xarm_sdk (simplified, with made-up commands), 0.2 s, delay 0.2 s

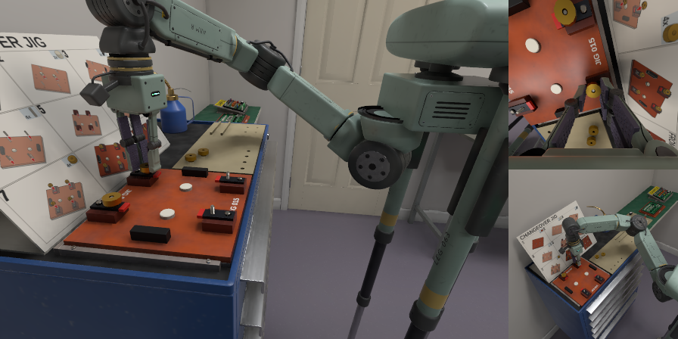R 688 162 64, 0 0 -100, 95 -31 0, 23. Base. Camera 448 582 260, 9 -90 -43, -99 -11 3
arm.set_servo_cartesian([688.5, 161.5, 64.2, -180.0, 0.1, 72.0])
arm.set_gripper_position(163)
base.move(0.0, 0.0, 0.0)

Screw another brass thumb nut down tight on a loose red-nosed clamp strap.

arm.set_servo_cartesian([689.1, 162.3, 65.2, -180.0, 0.1, 16.2])
arm.set_gripper_position(102)
base.move(-0.1, -0.2, 0.0)
